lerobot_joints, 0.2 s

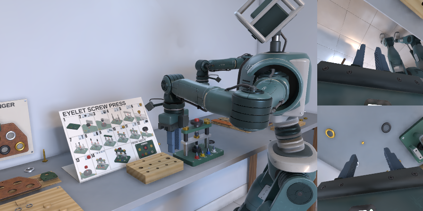R joints 106 80 -103 124 -86 91 21, 351 -341 194, -1 -1 -100, -39 92 0, 67. L joints 86 81 -81 126 -88 94 -154, 347 332 198, 1 -1 -100, -33 -94 1, 25. Torso joints 429. Base. Camera 134 1192 540, 28 -93 -22, -96 -29 -3
{"right_j1.pos": 105.9, "right_j2.pos": 80.0, "right_j3.pos": -103.4, "right_j4.pos": 123.8, "right_j5.pos": -86.3, "right_j6.pos": 91.1, "right_j7.pos": 20.8, "right_grip.pos": 61, "left_j1.pos": 86.0, "left_j2.pos": 80.5, "left_j3.pos": -81.1, "left_j4.pos": 125.7, "left_j5.pos": -87.6, "left_j6.pos": 93.8, "left_j7.pos": -154.0, "left_grip.pos": 22, "t1.pos": 428.7, "forward.pos": 0.0, "left.pos": 0.0, "turn_left.pos": 0.0}

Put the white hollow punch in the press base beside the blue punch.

{"done": true}
